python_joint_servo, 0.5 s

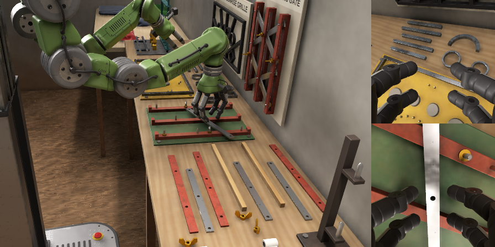R joints -17 7 49 53 126 141 -57, 542 -59 900, 0 0 -100, -95 -33 0, 31, tips 18 -24 146, 18 24 146, -18 24 146, -18 -24 146. L joints 10 -34 67 92 131 95 -121, 532 362 1040, 62 45 -64, 32 -89 -31, 36, tips 18 26 147, 18 -26 147, -18 -26 147, -18 26 146. Torso joints 729. Base. Camera 131 -1098 1447, 27 84 -46, 96 -28 5
right.servo_j([-0.293, 0.125, 0.858, 0.923, 2.192, 2.453, -0.988])
right.gripper.move(0.031)
right.move_thumb(0.018, -0.024, 0.146)
right.move_index(0.018, 0.024, 0.146)
right.move_middle(-0.018, 0.024, 0.146)
right.move_ring(-0.018, -0.024, 0.146)
left.servo_j([0.172, -0.586, 1.166, 1.614, 2.293, 1.659, -2.119])
left.gripper.move(0.036)
left.move_thumb(0.018, 0.026, 0.147)
left.move_index(0.018, -0.026, 0.147)
left.move_middle(-0.018, -0.026, 0.147)
left.move_ring(-0.018, 0.026, 0.146)
torso.move(0.729)
base.move(0.000, 0.000, 0.000)

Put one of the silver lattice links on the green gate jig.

right.servo_j([-0.292, 0.134, 0.797, 0.943, 2.239, 2.388, -0.934])
right.gripper.move(0.017)
right.move_thumb(0.018, -0.016, 0.146)
right.move_index(0.018, 0.016, 0.146)
right.move_middle(-0.018, 0.016, 0.146)
right.move_ring(-0.018, -0.016, 0.146)
left.move_ring(-0.018, 0.026, 0.147)
